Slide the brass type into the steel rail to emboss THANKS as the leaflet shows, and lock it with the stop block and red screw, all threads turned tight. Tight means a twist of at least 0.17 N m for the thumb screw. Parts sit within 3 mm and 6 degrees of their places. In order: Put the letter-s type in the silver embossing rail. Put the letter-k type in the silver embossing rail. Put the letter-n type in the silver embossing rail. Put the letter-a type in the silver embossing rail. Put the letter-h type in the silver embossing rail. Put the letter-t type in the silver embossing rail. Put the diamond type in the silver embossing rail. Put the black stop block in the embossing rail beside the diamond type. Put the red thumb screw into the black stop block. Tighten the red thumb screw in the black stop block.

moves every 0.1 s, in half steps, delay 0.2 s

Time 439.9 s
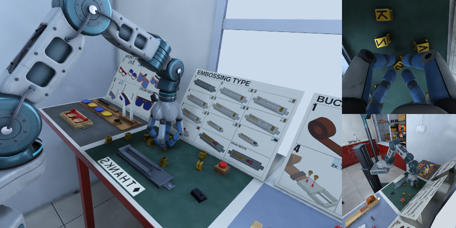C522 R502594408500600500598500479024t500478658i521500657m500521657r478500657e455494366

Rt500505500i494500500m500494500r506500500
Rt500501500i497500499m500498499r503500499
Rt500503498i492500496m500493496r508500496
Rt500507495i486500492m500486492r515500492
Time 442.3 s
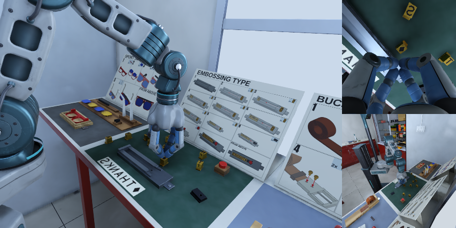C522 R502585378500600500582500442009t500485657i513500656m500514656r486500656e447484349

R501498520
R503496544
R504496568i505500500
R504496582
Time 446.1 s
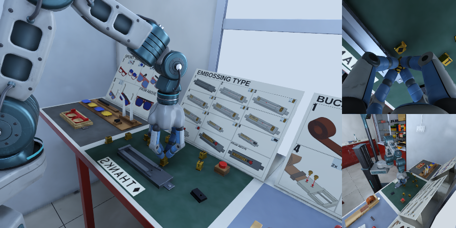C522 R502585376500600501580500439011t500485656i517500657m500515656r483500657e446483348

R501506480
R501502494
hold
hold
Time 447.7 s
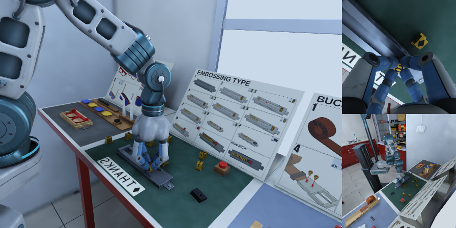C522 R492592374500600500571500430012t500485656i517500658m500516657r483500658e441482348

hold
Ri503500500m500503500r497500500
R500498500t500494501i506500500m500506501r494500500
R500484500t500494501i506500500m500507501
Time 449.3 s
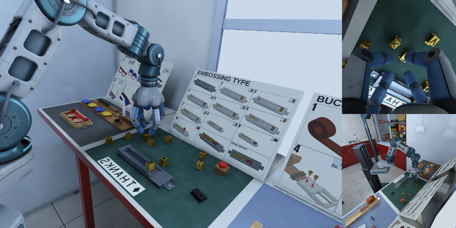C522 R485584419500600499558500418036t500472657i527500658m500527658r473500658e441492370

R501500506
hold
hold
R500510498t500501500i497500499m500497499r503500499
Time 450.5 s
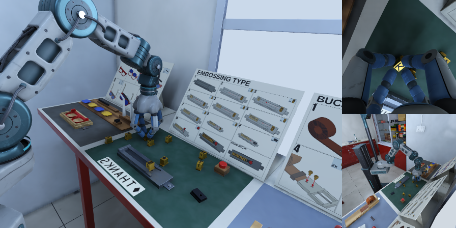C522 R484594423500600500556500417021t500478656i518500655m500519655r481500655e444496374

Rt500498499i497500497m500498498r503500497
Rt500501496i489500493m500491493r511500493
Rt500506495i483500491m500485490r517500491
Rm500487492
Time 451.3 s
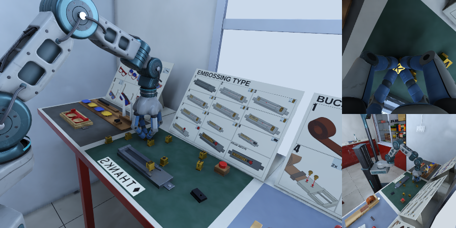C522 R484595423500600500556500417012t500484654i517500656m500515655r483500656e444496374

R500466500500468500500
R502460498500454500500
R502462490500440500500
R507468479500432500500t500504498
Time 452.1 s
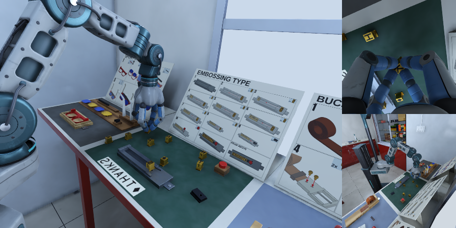C522 R486584417500600500597500474012t500484654i517500656m500515655r483500656e443490367

R520500432500410500500
R518498433498410500500
R518498433498410500500i485500492
R520500432498410500500
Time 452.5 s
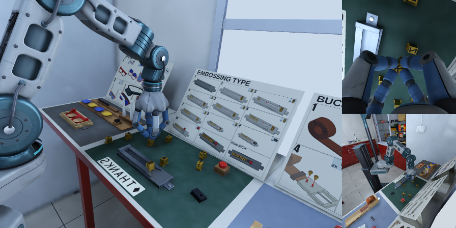C522 R490584402500600501592499539012t500484654i517500656m500515655r483500656e444485358

R518500433498410500500
R518500433498410500500
R518498433498408500500
R520498432498408500500t500504499
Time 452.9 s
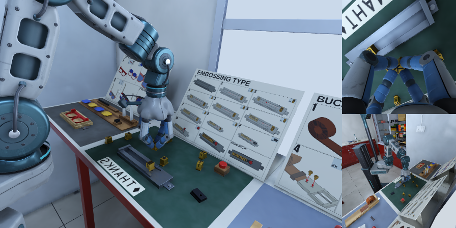C522 R494584386501600500541500591012t500484654i517500656m500515655r483500656e446482347

R518500434500410500500
R518502434500410502500m500489494
R516510443498410500500t500504498
R512520458498414500500
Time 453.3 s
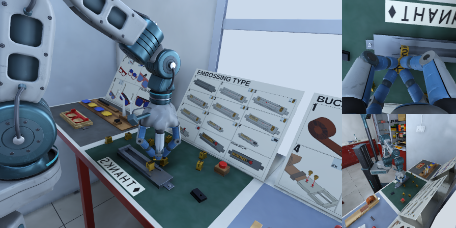C522 R498584374500600501483499599012t500484655i517500656m500515655r483500656e447480340

R506526475498434500500
R502524490500454500500
R500514498500476500500
R500504500
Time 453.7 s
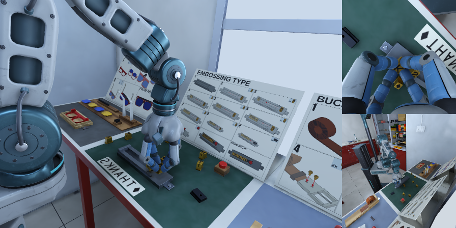C522 R500589366500600500431500573012t500484655i517500656m500515655r483500656e452480335

hold
hold
R495508505
R488516512
R475512524
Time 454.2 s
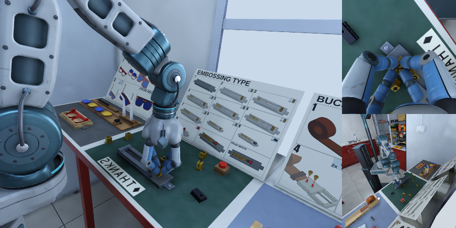C522 R500590366500600500429500570012t500484655i517500656m500515655r483500656e453480335

R467504533r516500491
R466500531
R475500524t500503499i488500494m500492496r512500494
R486500514t500501499i496500498m500497498r504500498
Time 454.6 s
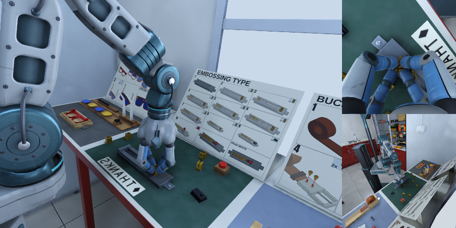C522 R495592371500600500429500570012t500484655i517500656m500515655r483500656e450480338

R493498507t500499500i501500500m500501500r499500500
Rt500498500i502500500m500502500r498500500
R500500500
hold
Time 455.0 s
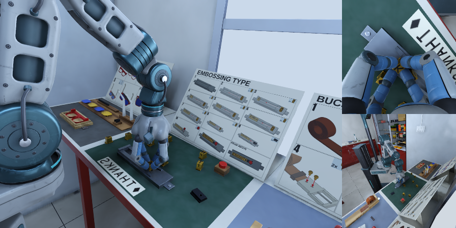C522 R492592374500600500429500571014t500483655i518500656m500516656r481500656e449480339

hold
R500486500t500499500i501500500m500502500r499500500
R504470501
R528460514500502500500t500498500i502500500m500504500r498500500
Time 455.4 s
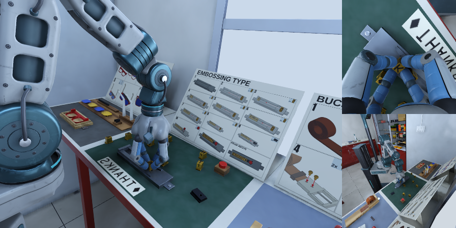C522 R492592374500600500429500571016t500482655i519500656m500517655r480500656e449480339

R557462530500506500500t500497501i503500501m500504501r497500501
R586478546500508500500t500496502i503500501m500505502r497500501
R603492555500508500500t500496502i503500501r497500501
R610500560500508500500
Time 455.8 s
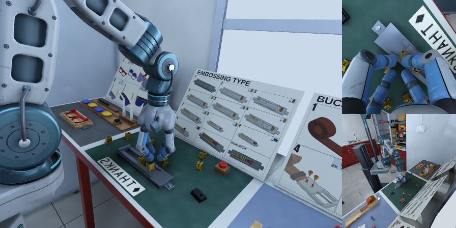C522 R500584378500600500431500573023t500479656i521500656m500521656r478500656e454482341

R610502560502510500500i502500501
R603502555502508498500m500501500
R592500549502506498500
R566500536502506498500
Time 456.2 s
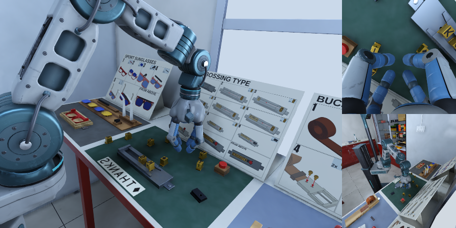C522 R520583389499600500435500576028t500476657i524500657m500523657r476500657e468489349

R542500522
R520500511
hold
hold
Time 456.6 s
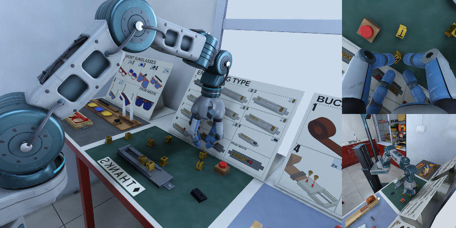C522 R536583397499600500439500579029t500476657i524500658m500524657r476500657e480501355

hold
R500510500t500502499i496500498m500497499r502500499
R500522500500498500500t500505498i491500496m500492497r508500497
R500538500500496500500t500502499i496500499m500497499r503500499
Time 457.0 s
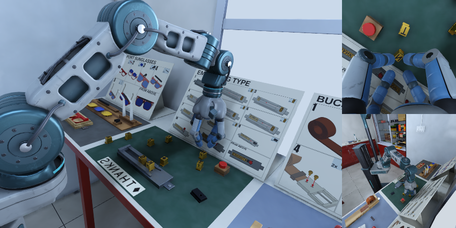C522 R536584397500600500438500579029t500476657i524500658m500524657r476500657e480501355

R500546500t500505498i492500497m500493497r508500497
R500540500500498500500t500498501i504500502m500504502r496500502
R500526500t500502502i500500502m500499502r501500502
R500514500t500506502
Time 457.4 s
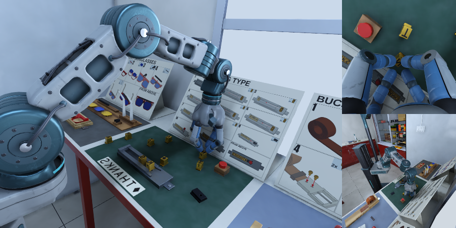C522 R536592397500600500437500578018t500481655i517500655m500518655r483500655e482503357

Rt500503501i498500501m500497501
R500502500t500504500i499500500m500496500r504500500
Rt500499500i501500500m500495500r499500500
Rt500505498i494500497m500495497r506500497
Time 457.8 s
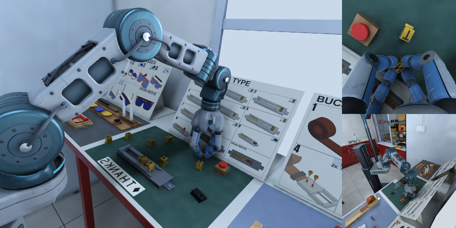C522 R536595397500600500437500577015t500484658i519500657m500518657r481500657e482504357

Rt500509496i487500494m500489494r512500494
Rt500509496i487500494r513500494
Rt500508496m500489494r512500494
R500496500i488500494r512500494
R500484500i487500494m500489494r513500494
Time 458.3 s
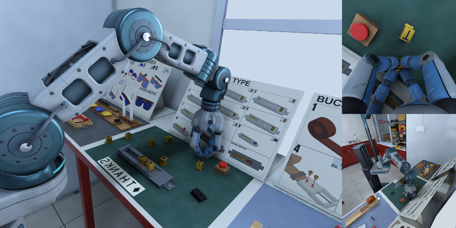C522 R536595397500600500437500577011t500485657i517500657m500516657r483500657e482504357

R495470497t500509496m500488494
R474456478500496500500t500509495r513500493
R451450457500494500500i486500493m500488493r514500493
R428464436500494500500i485500492m500487492r515500492
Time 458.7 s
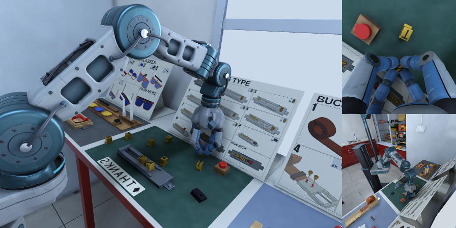C522 R536591396500600500436500577011t500485657i517500657m500515657r483500657e481502356

R411486423498494500500t500511494i484500491m500485491r516500491
R404498416498492502500
R404500416498492502500m500485492
R411504421498494502500
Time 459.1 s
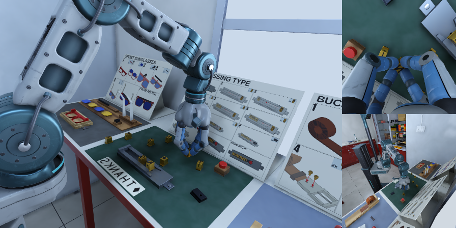C522 R519585382501600500433500574011t500486657i517500656m500515656r483500657e468488347

R423510433498496502500
R451520457498496502500
R479526479
R495518495
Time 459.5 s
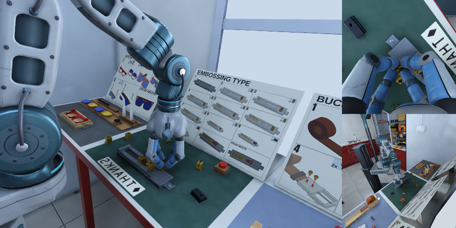C522 R501587366500600501429500571011t500486657i517500656m500515656r483500657e452480334

hold
hold
R495508505
R489516510
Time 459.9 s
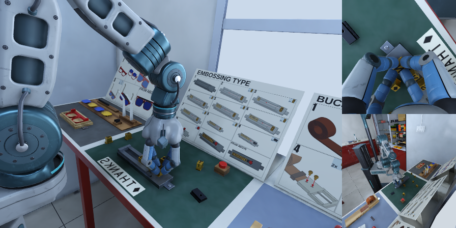C522 R500589366500600500429500570011t500486657i517500656m500515656r483500657e453480335

R475512522
R467504533
R467500533
R475500524t500508496i488500494m500489494r512500494
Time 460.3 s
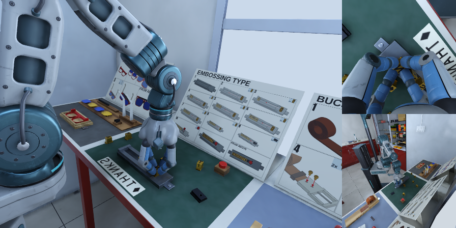C522 R496592370500600500429500570011t500486657i517500656m500515656r483500657e451480338

R486500514t500503499i496500498m500496498r504500498
R493500507t500499500i501500500m500501500r499500500
Rt500497500i503500500m500503500r497500500
Rt500495500i504500500m500505500r495500500
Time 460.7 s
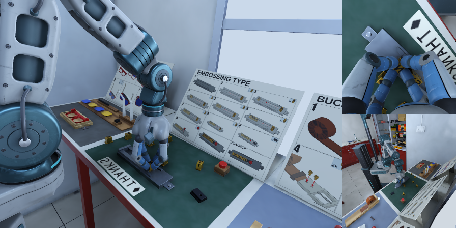C522 R492592374500600500429500570013t500485657i518500657m500516656r482500657e449480339

hold
Rt500498500i501500500r499500500
hold
R500498500t500494500i504500500m500507501r496500500
